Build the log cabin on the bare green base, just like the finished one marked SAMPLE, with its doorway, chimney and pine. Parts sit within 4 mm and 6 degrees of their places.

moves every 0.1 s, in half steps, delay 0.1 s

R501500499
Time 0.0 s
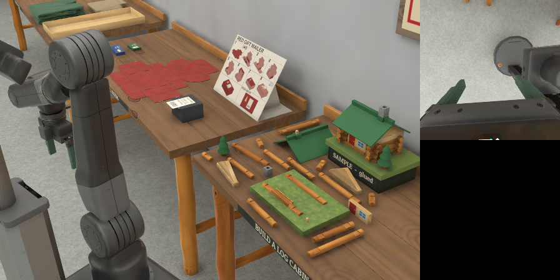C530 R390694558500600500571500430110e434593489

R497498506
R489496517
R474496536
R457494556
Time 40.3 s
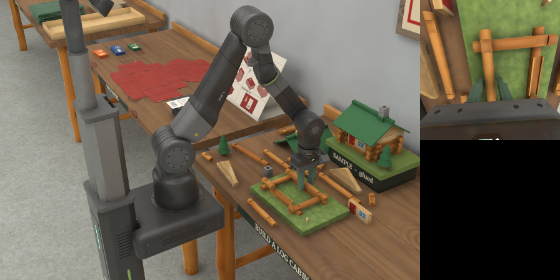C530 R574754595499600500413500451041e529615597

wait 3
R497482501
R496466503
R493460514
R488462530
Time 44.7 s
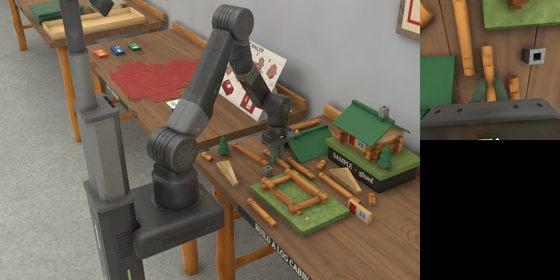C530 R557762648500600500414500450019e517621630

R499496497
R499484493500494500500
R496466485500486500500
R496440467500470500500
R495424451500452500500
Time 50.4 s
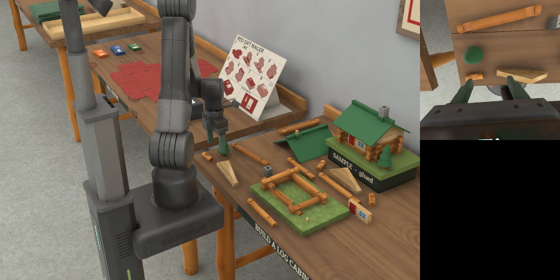C530 R498746652501600499550499413074e475603622

R470526525
R488514512
R496504503
hold
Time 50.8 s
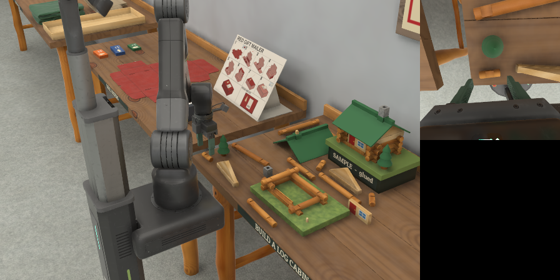C530 R490752659501600500551499414074e471607632

hold
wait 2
R504500497
hold
hold
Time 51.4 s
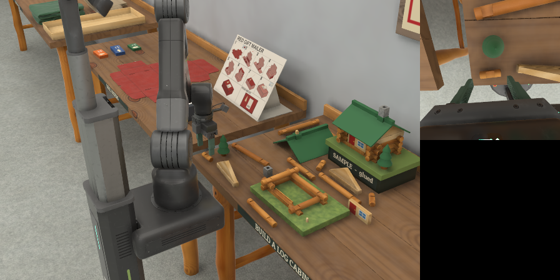C530 R490752659500600500551500414074e472607632

hold
R503506499500496500500
R506518501500492500500
R504530500500494500500
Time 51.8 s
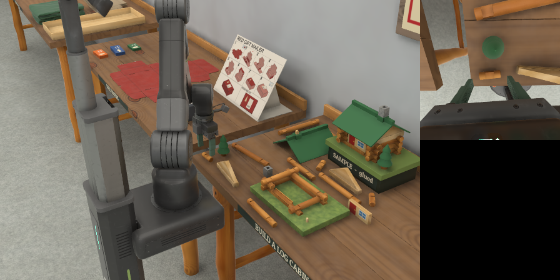C530 R491754659500600500552500415074e472608632

R503536499
R501530498
R501518498
R499508497
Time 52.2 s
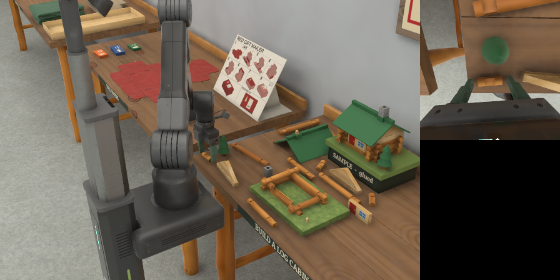C530 R492761659500600500554499416074e473613640

hold
hold
hold
R501498498502500501460
R501498498502500501460
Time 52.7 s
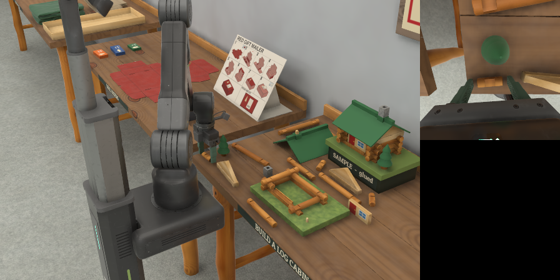C530 R491761659500600500554500416074e473614641

R501498498500500500460
R501500498500500500460
R501500498500500500490
R499498497500500500490
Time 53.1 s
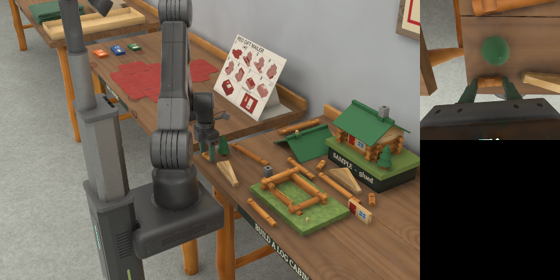C530 R492761659500600500554500416053e473614641

R504490493500500500490
R512476486
R527452469
R541426449
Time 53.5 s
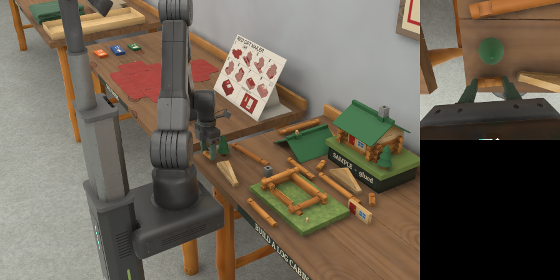C530 R493758657500600500554500416053e474612638

R557418430500502500500
R571430415
R579454408498502499500
R581478404496504498500
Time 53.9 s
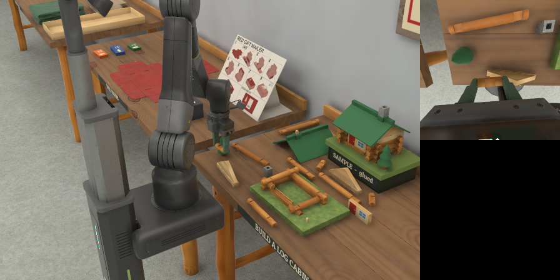C530 R507742641499600501553501415053e479600615

R581494404
R581500404499502497500
R583500405499502497500
R583500405
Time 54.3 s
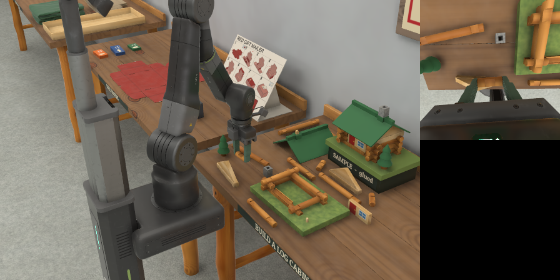C530 R524740620500600501551501414053e487598604

R575504412496502498500
R562510424496504498500
R549514442
R532514462
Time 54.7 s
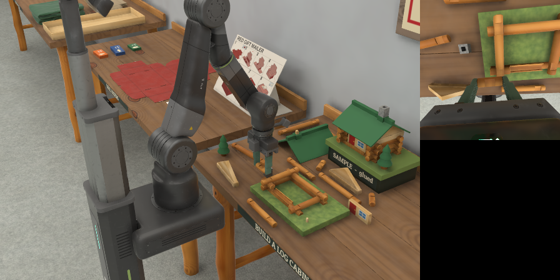C530 R540741603500600500549500413053e498599598

R517510479
R506504492
hold
hold
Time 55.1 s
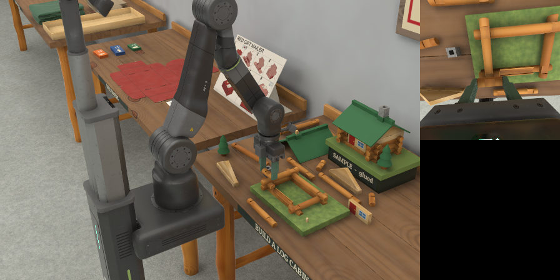C530 R543743599500600499549499413053e503601597

hold
hold
hold
R499500502
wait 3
R498504499
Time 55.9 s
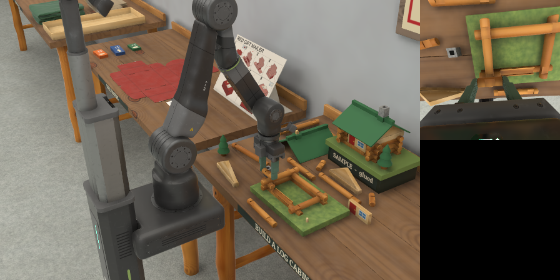C530 R543743599500600499549499413053e503601597

R498510499
R498516499
R498518499
R500516500
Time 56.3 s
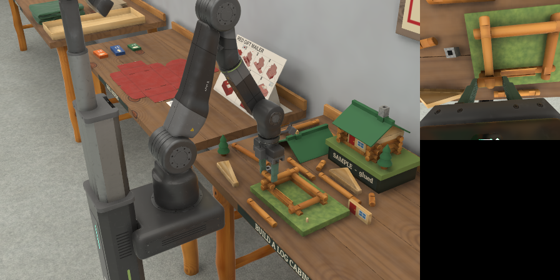C530 R543745599500600499549499413053e505602598

R498512499
hold
hold
hold
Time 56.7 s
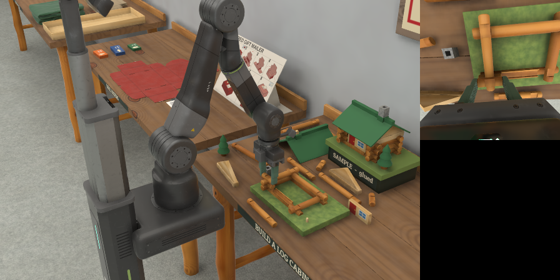C530 R543748599501600499549499413053e508603599

R498500499500500500523
hold
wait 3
R500500500
hold
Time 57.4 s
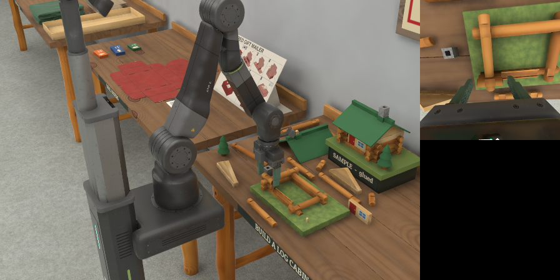C530 R543748599501600499549499413076e508604599

hold
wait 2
R498484499
R500468500
R508464506500498500500
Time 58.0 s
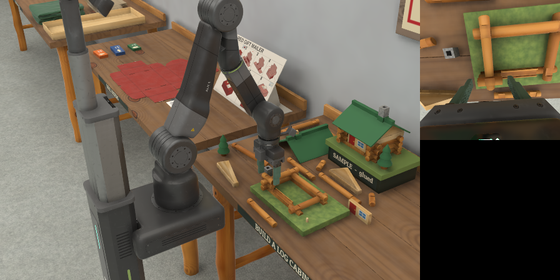C530 R543746599501600499549499413076e507603599

R518468513500494500500
R538482523500488500500
R556494535500484500500
R574500548502478501500
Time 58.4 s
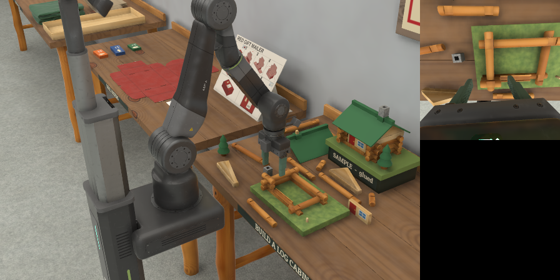C530 R549740603501600499555499416076e503601597

R586504556502474501500
R591512559500472500500
R593522560500470500500
R591528559500472500500
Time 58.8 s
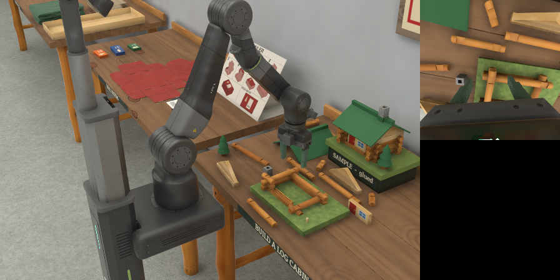C530 R569742615500600500571500429076e514607604

R588530557501474498500
R576528549501476498500
R561522539501480498500
R540514527501488498500
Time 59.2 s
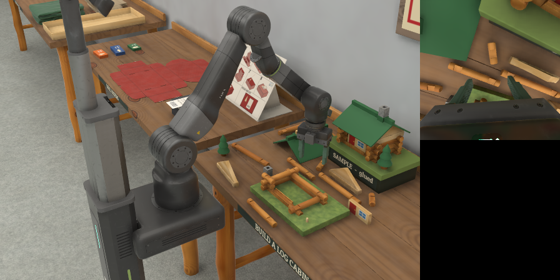C530 R587749627499600499583500444076e527619612

R523506516501494498500
R510502507
R502500501500498500500
hold
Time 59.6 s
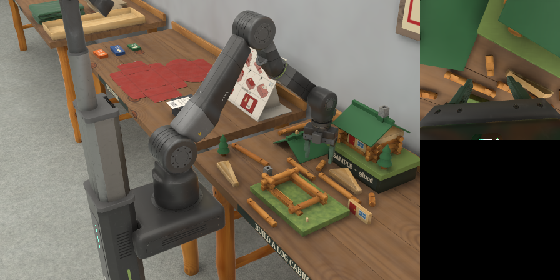C530 R592751630500600500585500448076e532623615

hold
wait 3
R496496498
hold
R498498499
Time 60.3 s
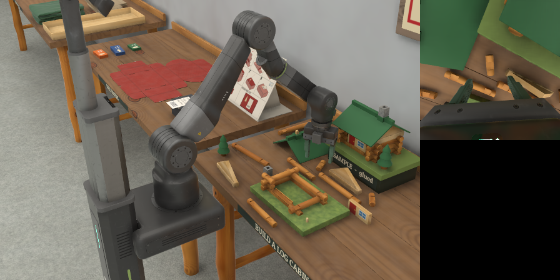C530 R592750630500600500586500449076e531623615

hold
hold
R498498499500500500466
hold
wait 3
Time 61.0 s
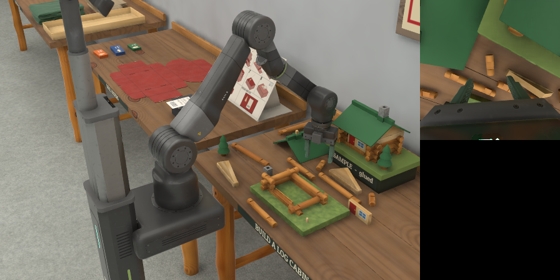C530 R592750630500600500586500449063e531623615

hold
R501508498
R503524499501502498500
R503538499
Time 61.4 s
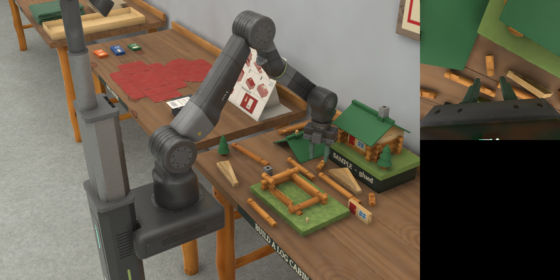C530 R592751630500600500586500449042e532623615

R498546499500502500500
R498540499
R498528499
R498514499
